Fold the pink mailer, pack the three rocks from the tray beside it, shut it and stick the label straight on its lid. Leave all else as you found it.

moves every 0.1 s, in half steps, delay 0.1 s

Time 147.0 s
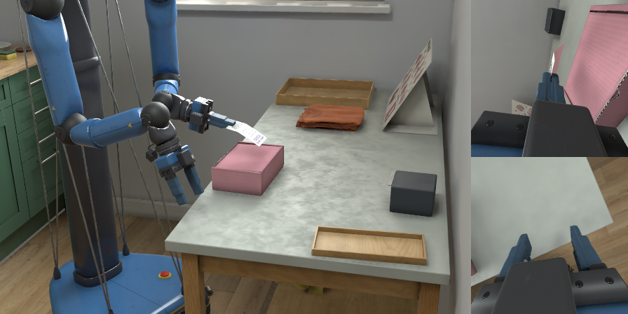C521 R468673630537590477448500415062e380640684 L496647701592521466480598507000e436637801

hold
L504518501
L511538499
L510538498
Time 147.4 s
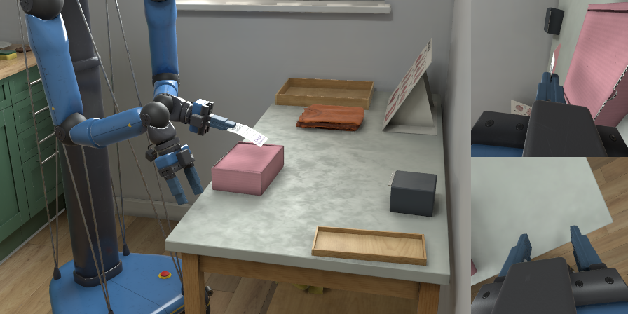C521 R467672630537590477448500415062e380640684 L497650702592521466480598507000e436637801

L504530498500498500500
L503526500
L501526501
L499526501
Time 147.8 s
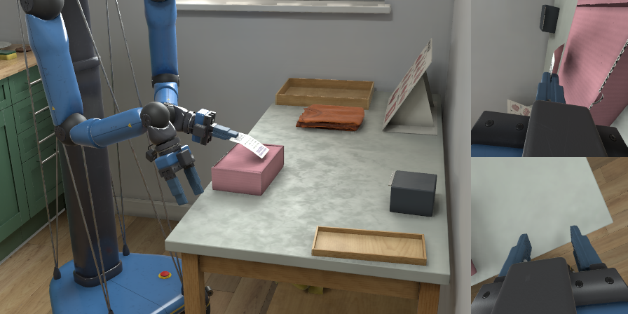C521 R467673630537590477448500415062e380640684 L498657701592521467480598507000e436637800

L497524500
L497524500
L496526502
L496526502
